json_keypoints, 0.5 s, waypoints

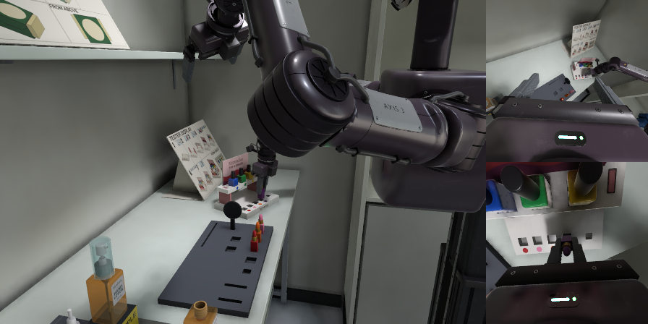R 482 -433 67, 15 -7 -99, -42 -91 0, 19. L 509 67 544, 43 -65 -62, -63 -71 31, 110. Base. Camera 265 804 559, 22 -93 -29, -97 -23 0
{"right": {"points": [463.4, -424.1, 185.2, 490.0, -415.0, 66.9, 473.4, -450.5, 66.9]}, "left": {"points": [457.5, 145.0, 618.5, 468.2, 20.4, 564.0, 550.7, 112.7, 524.3]}, "base": [0.0, 0.0, 0.000]}

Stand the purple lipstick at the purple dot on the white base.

{"right": {"points": [463.6, -424.7, 174.1, 489.7, -418.2, 56.0, 476.0, -448.3, 56.0]}, "left": {"points": [457.6, 145.1, 618.3, 468.4, 20.4, 563.9, 550.9, 112.7, 524.1]}, "base": [-0.1, 0.1, 0.000]}
